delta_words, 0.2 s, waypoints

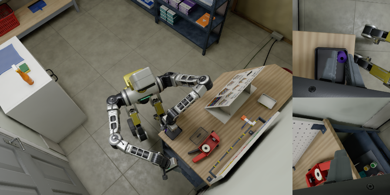R 67 1423 211, 64 74 -20, -76 58 -29, 0. L -1 1441 490, -22 96 -14, -55 0 83, 17. Base. Camera 1544, -9 88 46, 99 10 0

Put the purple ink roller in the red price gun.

R left 1 tipaway 0 open 1 L left 1 near 1 tipaway 0 close 17 B502500543
